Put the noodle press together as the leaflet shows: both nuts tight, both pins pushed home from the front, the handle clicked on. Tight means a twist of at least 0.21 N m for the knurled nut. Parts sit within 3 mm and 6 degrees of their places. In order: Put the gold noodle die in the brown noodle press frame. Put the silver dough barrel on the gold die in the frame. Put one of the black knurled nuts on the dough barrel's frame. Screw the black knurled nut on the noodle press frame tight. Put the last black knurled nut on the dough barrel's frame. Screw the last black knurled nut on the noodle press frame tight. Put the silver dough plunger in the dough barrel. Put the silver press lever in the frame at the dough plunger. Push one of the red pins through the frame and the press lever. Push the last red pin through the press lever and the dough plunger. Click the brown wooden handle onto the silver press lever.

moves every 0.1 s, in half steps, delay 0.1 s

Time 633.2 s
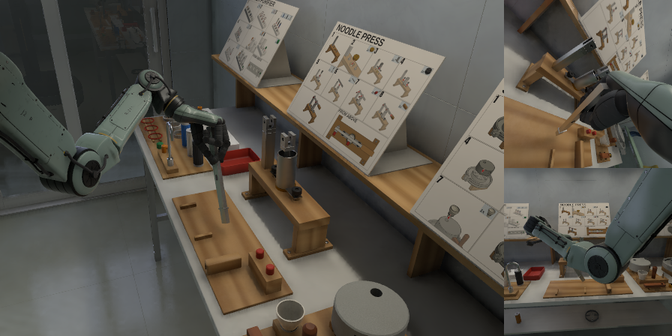C529 R479638508527589463596474508000t521544648i536563650m508554645r487552567e409612443

R477520462487504486500
R480518463487506484500
R480520463487506484500
R479522461487506486500
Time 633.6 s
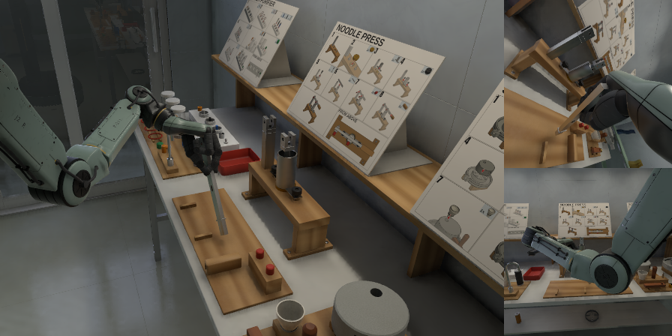C529 R475642499535582454593464507000t521544648i536563650m508554645r487552567e405615438

R479522461487506486500
R480522463487506486500
R482524468488504488500
R485528476492504490500
